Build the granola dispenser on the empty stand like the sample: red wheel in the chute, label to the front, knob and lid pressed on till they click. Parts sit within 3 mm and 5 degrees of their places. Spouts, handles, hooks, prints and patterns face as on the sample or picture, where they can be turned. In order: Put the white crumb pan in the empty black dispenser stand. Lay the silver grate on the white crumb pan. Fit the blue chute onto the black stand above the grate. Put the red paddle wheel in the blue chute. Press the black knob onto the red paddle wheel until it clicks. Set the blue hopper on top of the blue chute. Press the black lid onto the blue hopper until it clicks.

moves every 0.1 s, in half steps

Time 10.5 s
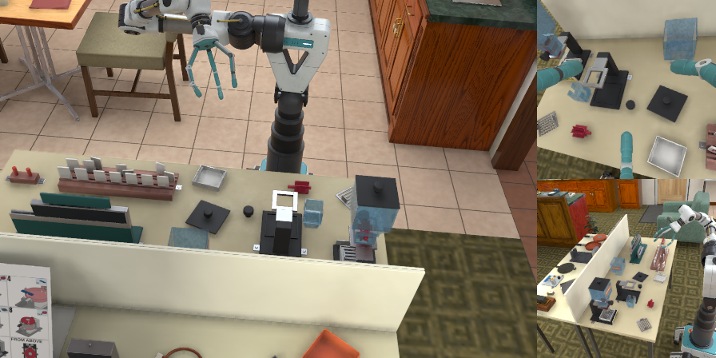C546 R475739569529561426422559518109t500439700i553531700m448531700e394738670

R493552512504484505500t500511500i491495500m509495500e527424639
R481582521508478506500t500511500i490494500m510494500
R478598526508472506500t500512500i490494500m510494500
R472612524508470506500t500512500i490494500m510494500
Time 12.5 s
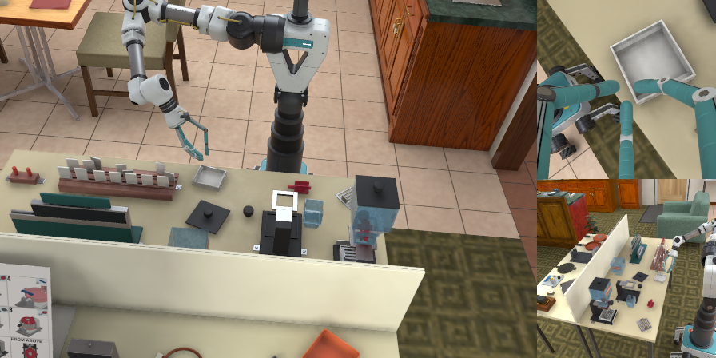C546 R459825589553581476417544465019t500484700i514508700m486508700e397735687

R502498501502500501500
hold
hold
hold
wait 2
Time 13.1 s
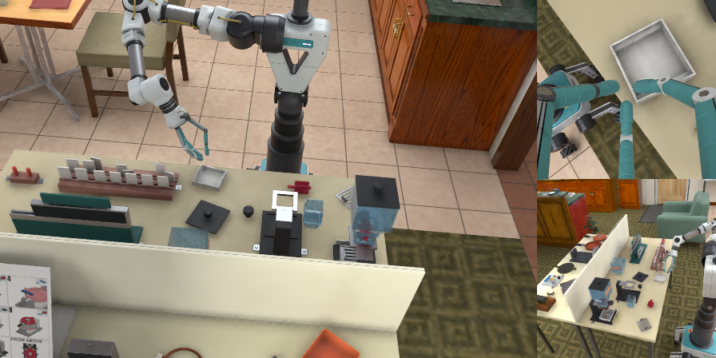C546 R459825589553581477417544466019t500484700i514508700m486508700e397735687

R504496501
R506494502
hold
hold
hold
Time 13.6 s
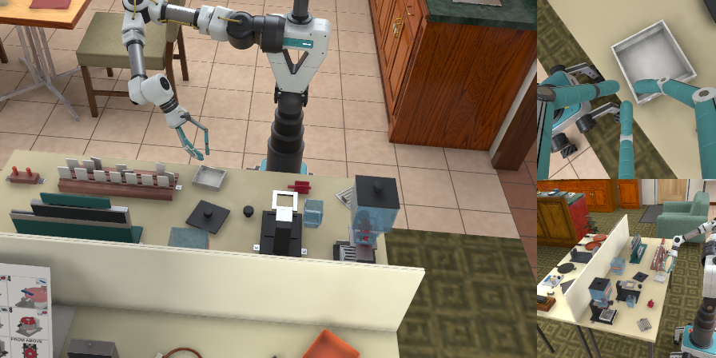C546 R459824589553581477417544466019t500484700i514508700m486508700e397735687

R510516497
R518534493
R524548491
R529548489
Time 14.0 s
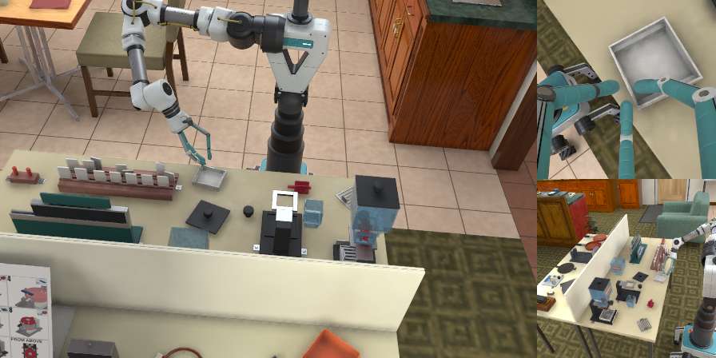C546 R461830588553581477417544466019t500484700i514508700m486508700e396737684

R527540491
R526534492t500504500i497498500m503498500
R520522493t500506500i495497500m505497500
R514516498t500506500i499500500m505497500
